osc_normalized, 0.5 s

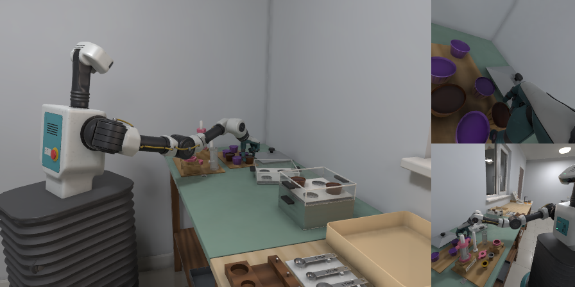R 806 -238 44, 12 0 -99, 99 -3 12, 41, tips 15 8 124, 15 86 125, 6 44 74, -10 40 66, -22 40 59. Base. Camera -504 -1128 521, 74 63 -25, 65 -76 -1

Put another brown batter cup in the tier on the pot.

[0.000, 0.000, 0.000, 0.000, 0.000, 0.000, 0.38, 0.006, 0.043, 0.000, 0.004, -0.059, 0.000, 0.000, 0.000, 0.000, 0.000, 0.000, 0.000, 0.000, 0.000, 0.000, 0.000, 0.000, 0.000]
